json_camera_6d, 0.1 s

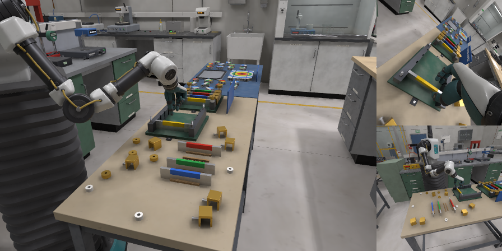R -61 -65 1095, 4 90 44, 26 -43 86, 31, tips 15 24 125, 24 70 126, 7 70 126, -10 40 66, -21 39 59. Base. Camera 1381, -1 -90 -43
{"arm": {"position": [-0.061, -0.065, 1.095], "rotation": [-0.964, -0.077, 0.253, 0.261, -0.431, 0.864], "gripper": 0.031, "thumb": [0.015, 0.024, 0.125], "index": [0.024, 0.070, 0.126], "middle": [0.007, 0.070, 0.126], "ring": [-0.010, 0.040, 0.066], "little": [-0.021, 0.039, 0.059]}, "base": [0.000, 0.000, 0.000]}

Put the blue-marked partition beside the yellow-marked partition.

{"arm": {"position": [-0.052, -0.034, 1.048], "rotation": [-0.962, -0.088, 0.257, 0.270, -0.424, 0.864], "gripper": 0.031, "thumb": [0.015, 0.024, 0.124], "index": [0.024, 0.070, 0.126], "middle": [0.006, 0.070, 0.125], "ring": [-0.010, 0.040, 0.066], "little": [-0.021, 0.039, 0.059]}, "base": [0.000, 0.000, 0.000]}
